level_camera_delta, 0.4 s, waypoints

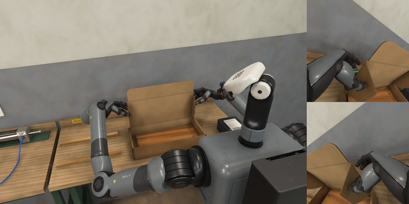R 206 612 1073, -87 45 -19, -23 -4 97, 57, tips 16 10 124, 27 83 125, 6 83 125, -16 83 121. L -177 614 987, 86 45 22, 23 3 -97, 56, tips 16 -10 124, 27 -83 125, 6 -83 125, -16 -83 121. Base. Camera 1688, -3 50 87, 100 5 0

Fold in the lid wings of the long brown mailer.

R481500498499500503501t502499500i500500500m500500500r500499500 L519500507501500496501t502501500i500500500m500500499r500500500 B500500500
